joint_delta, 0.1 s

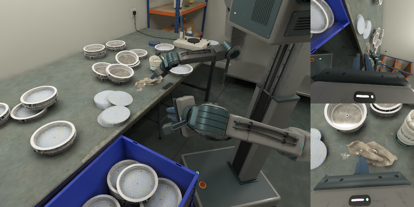R joints -19 15 109 -21 -64 -122, 421 -418 822, 48 -48 -74, -71 -71 0, 0. L joints -3 22 115 75 -80 -151, 462 172 1002, 24 -83 -51, 10 -50 86, 12. Torso joints 880. Camera 607 657 1412, -15 -79 -59, -98 19 -1

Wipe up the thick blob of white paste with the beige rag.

R508528448538528513500 L500501500501501500500
